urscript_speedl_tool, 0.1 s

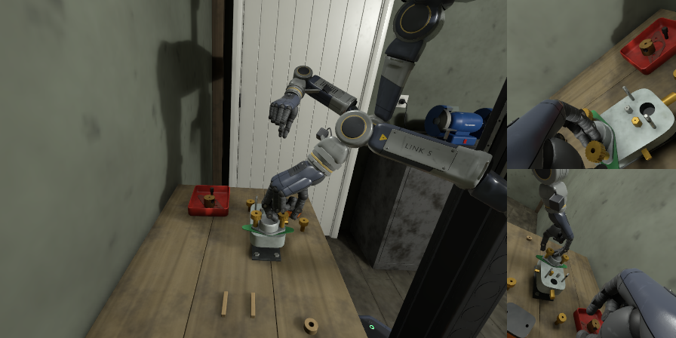R 109 203 780, -15 95 -27, -45 -31 -84, 10, tips 15 29 125, 15 65 125, 6 43 74, -10 40 66, -21 39 59. L 91 315 484, 1 100 0, 100 -1 3, 28, tips 15 -25 124, 24 -68 125, 6 -69 125, -10 -41 65, -22 -39 59. Base. Camera 430, 2 39 92, 100 -6 0

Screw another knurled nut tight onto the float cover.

speedl(in_tool([0.000, 0.000, 0.000, 0.00, 0.00, 0.00]), a=5) # right
rq_move(228) # right
set_thumb([0.000, 0.000, 0.000]) # right
set_index([0.000, 0.000, 0.000]) # right
set_middle([0.000, 0.000, 0.000]) # right
set_ring([0.000, 0.000, 0.000]) # right
set_little([0.000, 0.000, 0.000]) # right
speedl(in_tool([0.000, -0.007, -0.001, -0.01, 0.02, -1.90]), a=5) # left
rq_move(179) # left
set_thumb([0.000, 0.000, 0.000]) # left
set_index([0.000, 0.000, 0.000]) # left
set_middle([0.000, 0.000, 0.000]) # left
set_ring([0.000, 0.000, 0.000]) # left
set_little([0.000, 0.000, 0.000]) # left
set_base([0.000, 0.000, 0.00])
